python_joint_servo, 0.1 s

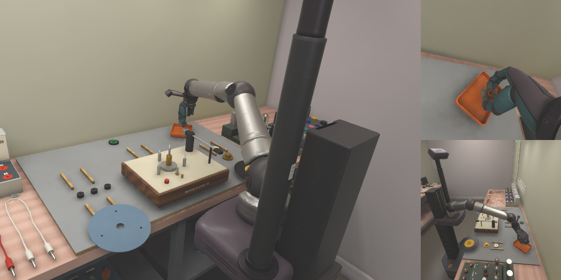R joints 31 69 32 37 135 -44 -155, 784 -284 73, 0 0 -100, 87 -50 0, 38, tips 15 20 124, 23 72 125, 7 73 125, -10 43 56, -22 42 51. Torso joints 671. Base. Camera -334 615 637, 65 -64 -41, -66 -74 11
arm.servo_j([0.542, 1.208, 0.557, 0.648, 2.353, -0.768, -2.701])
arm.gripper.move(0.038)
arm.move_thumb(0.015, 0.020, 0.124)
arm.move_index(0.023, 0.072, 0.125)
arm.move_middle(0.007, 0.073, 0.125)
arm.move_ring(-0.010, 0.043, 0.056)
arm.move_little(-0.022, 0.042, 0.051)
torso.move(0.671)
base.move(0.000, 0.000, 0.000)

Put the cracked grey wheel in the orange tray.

arm.servo_j([0.542, 1.219, 0.553, 0.654, 2.347, -0.751, -2.692])
arm.gripper.move(0.023)
arm.move_thumb(0.016, 0.033, 0.122)
arm.move_index(0.023, 0.066, 0.124)
arm.move_middle(0.006, 0.067, 0.124)
arm.move_little(-0.021, 0.041, 0.051)
